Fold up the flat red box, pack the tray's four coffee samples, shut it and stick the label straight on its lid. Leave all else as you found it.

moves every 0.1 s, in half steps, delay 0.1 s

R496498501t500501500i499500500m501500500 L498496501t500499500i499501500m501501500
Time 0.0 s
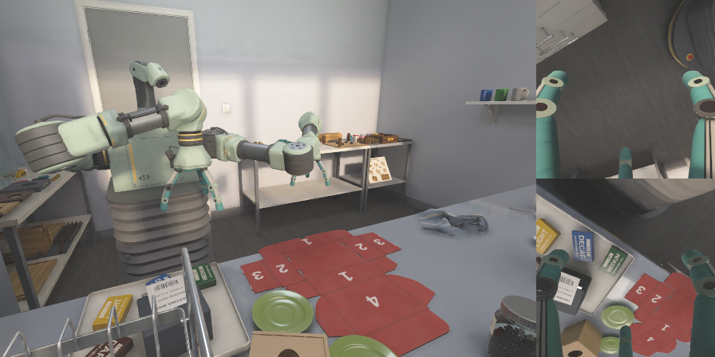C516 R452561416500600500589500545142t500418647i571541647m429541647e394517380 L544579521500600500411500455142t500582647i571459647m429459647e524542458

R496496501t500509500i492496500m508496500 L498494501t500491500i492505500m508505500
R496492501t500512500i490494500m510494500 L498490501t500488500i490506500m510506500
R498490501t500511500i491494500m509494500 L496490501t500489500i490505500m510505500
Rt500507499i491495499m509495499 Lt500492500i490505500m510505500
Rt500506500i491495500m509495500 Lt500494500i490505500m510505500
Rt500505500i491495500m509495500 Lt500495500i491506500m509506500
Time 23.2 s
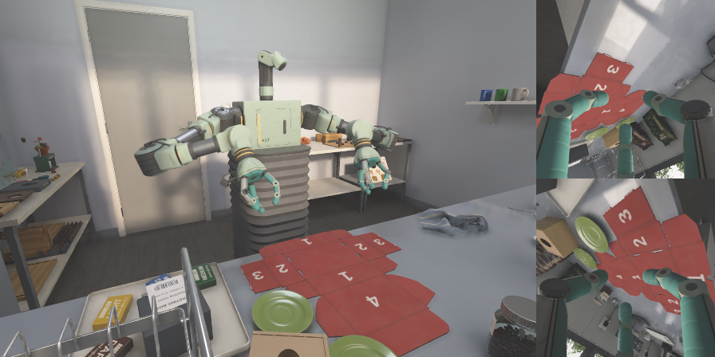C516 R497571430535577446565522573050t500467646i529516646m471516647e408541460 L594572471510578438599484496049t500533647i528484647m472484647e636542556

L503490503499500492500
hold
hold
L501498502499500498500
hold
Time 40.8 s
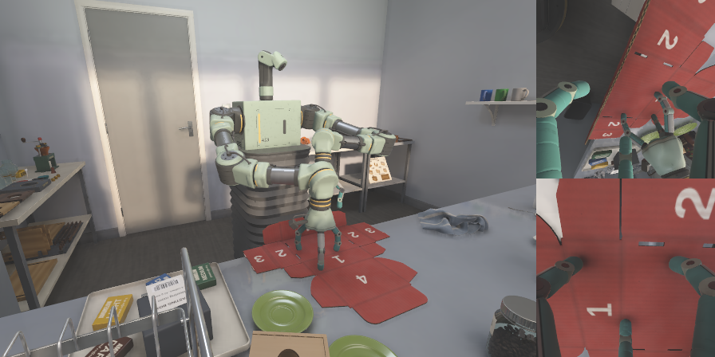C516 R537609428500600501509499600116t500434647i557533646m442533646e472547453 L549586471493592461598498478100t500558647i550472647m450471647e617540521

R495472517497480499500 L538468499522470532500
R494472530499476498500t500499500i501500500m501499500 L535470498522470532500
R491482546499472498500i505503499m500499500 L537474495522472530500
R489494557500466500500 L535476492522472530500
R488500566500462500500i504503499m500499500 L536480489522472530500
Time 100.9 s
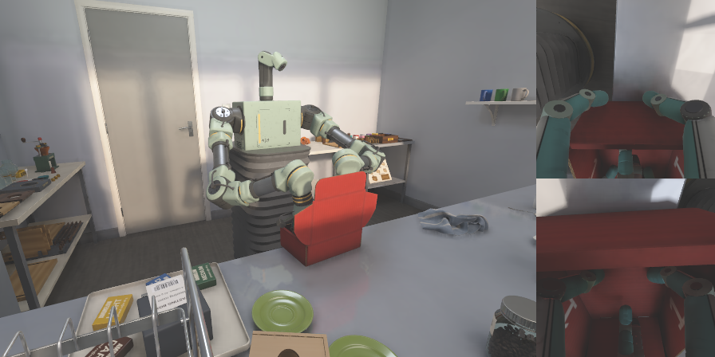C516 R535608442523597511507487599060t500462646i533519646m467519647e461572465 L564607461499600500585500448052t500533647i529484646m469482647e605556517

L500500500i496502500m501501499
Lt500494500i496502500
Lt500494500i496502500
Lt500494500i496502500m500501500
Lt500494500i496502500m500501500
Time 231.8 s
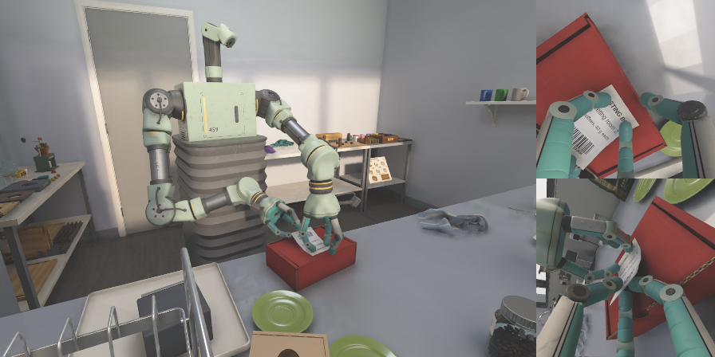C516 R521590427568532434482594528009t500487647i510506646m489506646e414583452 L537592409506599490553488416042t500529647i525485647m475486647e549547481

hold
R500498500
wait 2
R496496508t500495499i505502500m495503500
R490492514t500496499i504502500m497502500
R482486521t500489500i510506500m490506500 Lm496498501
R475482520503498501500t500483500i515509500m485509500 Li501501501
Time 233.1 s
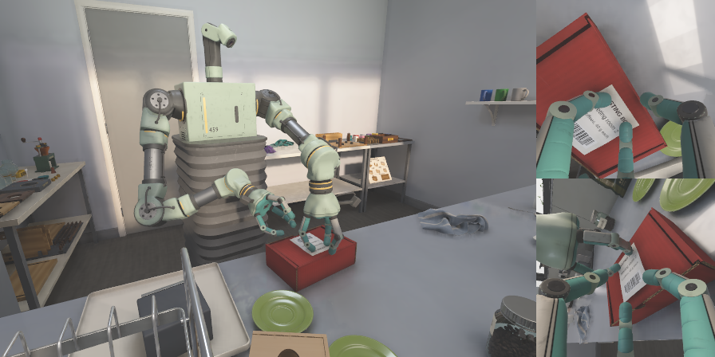C516 R512584427571539442476592531049t500467646i528516646m472516646e406582449 L537592409506599490553489416043t500529647i525486647m473485647e549547481

R420464437512472510500 L475480537510500505500m501500500
R418468438510472509500 L466494548512500509500i499499500m503501500
R418470436508472510500 L469506543512500509500i499499499m503501499
R419470434508472510500 L481522530m502501499
R421472435508472510500 L490528514506500504500
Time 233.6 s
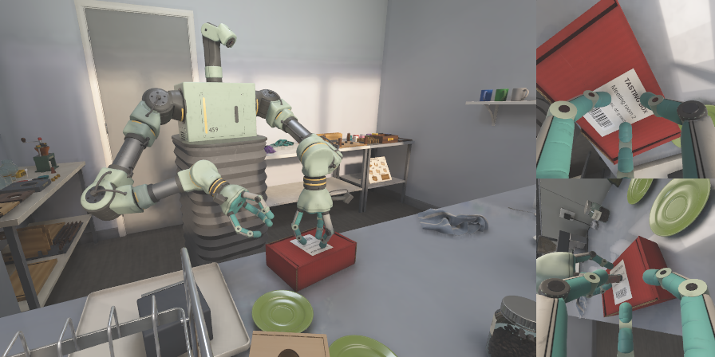C516 R495578414578549461462587532050t500467646i528517646m471517646e384563427 L532591416502600497554496416043t500529647i525486647m474485647e552546483

R432476441507476508500 L498524505
R446480456506480506500 L499510503
R469488473 L498496505
L498484505
L490478519e507494502
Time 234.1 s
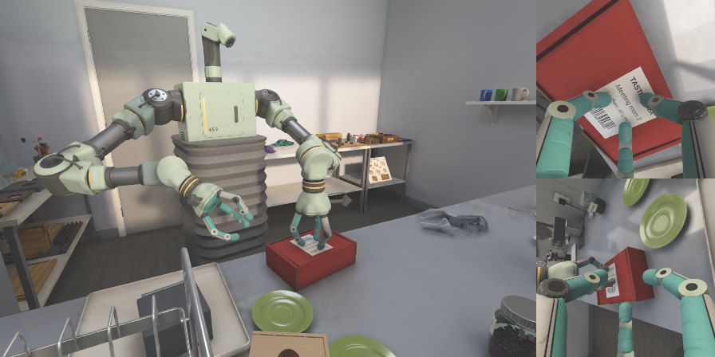C516 R483574404580554475453583530050t500467646i528517646m471517646e366540418 L531593417501600498554498416042t500529647i525486646m475485646e551547483

L483478529
L476492540
L479506537
L487520524
L493526511
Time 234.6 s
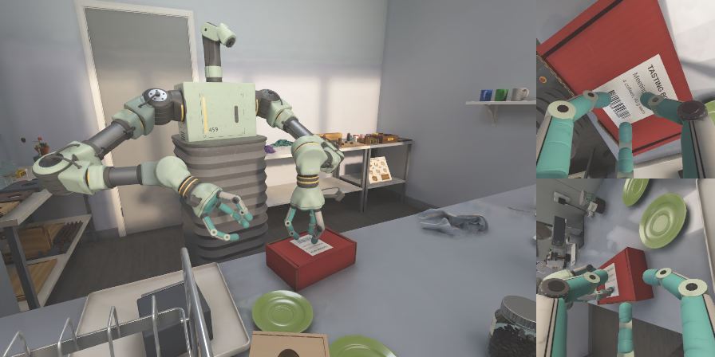C516 R483574404580554475453583530050t500467646i528517646m471517646e365540418 L527591422501600499554498416042t500529647i525486646m475485646e554547486

R501498502 L499520503
L499510503
L499496504
L498482505503500501500
L494476513508500505500
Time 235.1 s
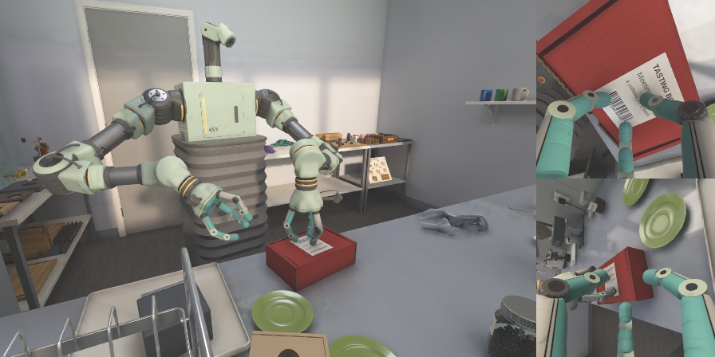C516 R483574404580554475453583530050t500467646i528517646m471517646e366540418 L527593423501600498554498416042t500529646i525486646m475485646e554549487

L488476519514500510500
L484480527520500514500
L483486529522500515500
L484494531525500516500
L482504532525500516500
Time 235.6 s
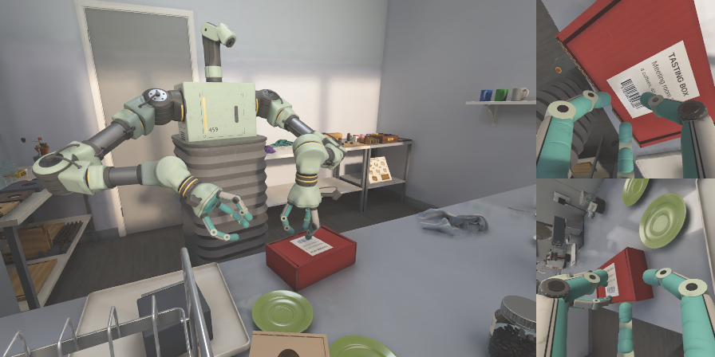C516 R483574404580554475453583530050t500467646i528517646m471517646e365540418 L524589427493599510553512416042t500529647i525485646m475485646e556543485

L487514524519500512500
L493518515
L498514507
L499506504
L499494504
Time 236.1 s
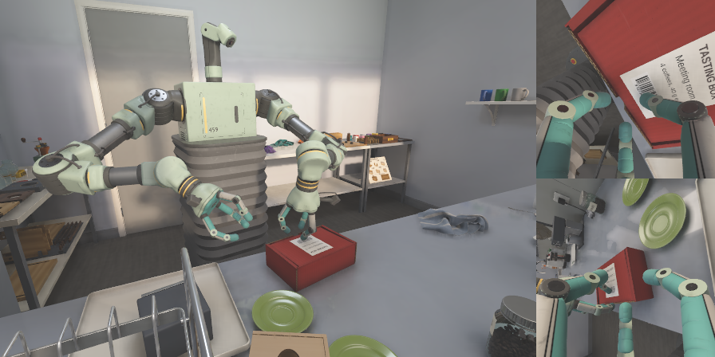C516 R483574404580554475453583530050t500467646i528517646m471517646e365540418 L522592431487597520552524418042t500528646i525485646m475485646e556542484

L499480504e501492496
L501456504e510476492
L506440504
L515440507497500499500
L530452513494500496500
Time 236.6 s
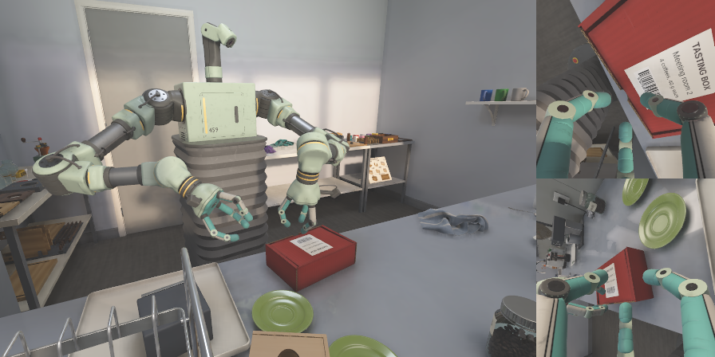C516 R483574404580554475453583530050t500467646i528517646m471517646e365540418 L522585431487597520552524418042t500529647i525485646m475485646e557539483

L559458521489500493500
L585458531486500490500
L605456537483500489500
L609456537481500490500e557486569
L609456537481500488500e551488571
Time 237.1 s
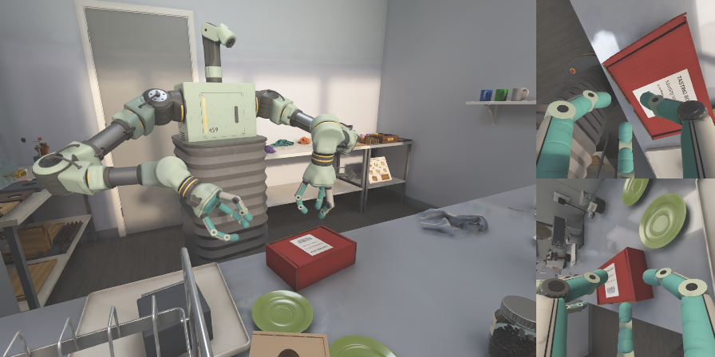C516 R483574404580554475453583530050t500467646i528517646m471517646e365540418 L538576436493599511553513417042t500529647i525485646m475485646e568532490

L606458536483500487500e544492569
L592462533485500488500e534492560
L573470527488500491500
L542480517
hold
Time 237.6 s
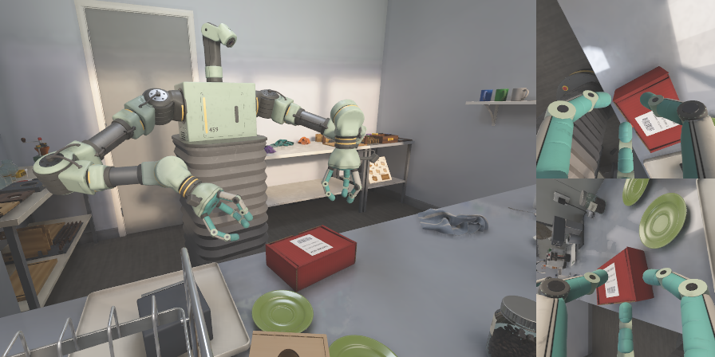C516 R483574404580554475453583530050t500467646i528517646m471517646e365540418 L558568441500600499554499416042t500529647i525485646m475485646e578530505

hold
hold
hold
hold
R499496504
R500496506
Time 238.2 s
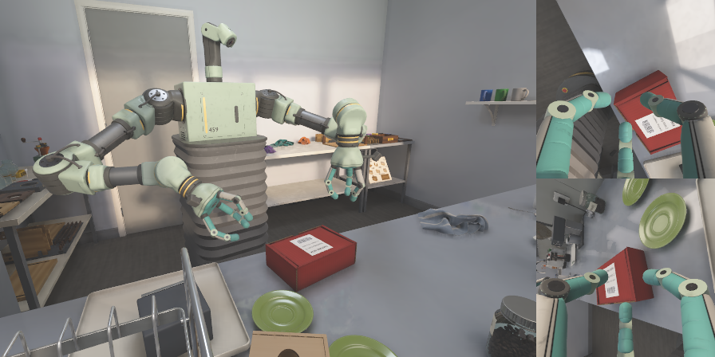C516 R483574404580554475453583530050t500467646i528517646m471517646e366540418 L559568442501600499554499416042t500529647i525485646m475485646e579530507

hold
hold
L501498502
hold
hold
